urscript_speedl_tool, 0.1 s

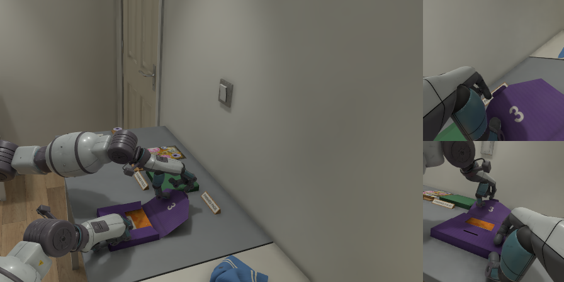R -219 696 804, 3 88 48, 83 -29 48, 9, tips 24 38 133, 26 79 135, 9 54 93. L -54 657 1019, 30 95 8, -92 31 -25, 29, tips 24 -24 133, 25 -92 135, 9 -54 93. Base. Camera 713, 4 40 91, 100 -9 0

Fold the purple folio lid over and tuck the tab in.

speedl(in_tool([0.000, 0.000, 0.000, 0.00, 0.00, 0.00]), a=5) # right
rq_move(236) # right
set_thumb([0.000, 0.000, 0.000]) # right
set_index([0.000, 0.000, 0.000]) # right
set_middle([0.000, 0.000, 0.000]) # right
speedl(in_tool([-0.014, 0.009, 0.018, -0.45, -0.01, 0.01]), a=5) # left
rq_move(193) # left
set_thumb([0.000, 0.000, 0.000]) # left
set_index([0.000, 0.000, 0.000]) # left
set_middle([0.000, 0.000, 0.000]) # left
set_base([0.000, 0.000, 0.00])
